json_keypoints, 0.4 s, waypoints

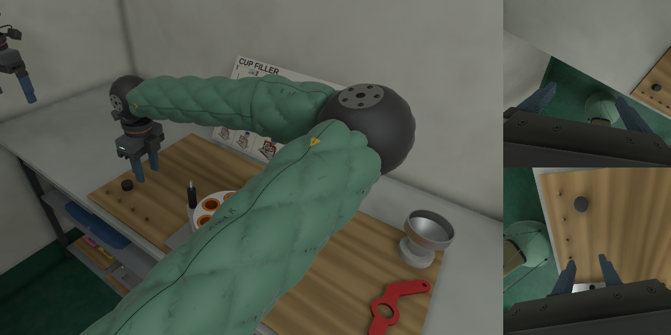R 683 -10 120, -1 0 -100, 99 -13 0, 43. L 714 405 237, 0 0 -100, 0 -100 0, 110. Base. Camera 167 -450 647, 75 24 -62, 33 -94 4
{"right": {"points": [683.4, -9.6, 239.9, 651.6, -6.0, 120.1, 713.8, -13.9, 119.8]}, "left": {"points": [714.6, 405.4, 356.9, 714.3, 340.4, 237.0, 714.3, 470.4, 236.9]}, "base": [0.0, 0.0, 0.000]}

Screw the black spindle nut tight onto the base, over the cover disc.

{"right": {"points": [704.3, 86.0, 180.5, 673.7, 90.6, 60.4, 735.7, 81.2, 60.6]}, "left": {"points": [714.6, 405.6, 356.9, 714.3, 340.7, 236.9, 714.3, 470.7, 237.0]}, "base": [-0.1, -0.1, 0.000]}
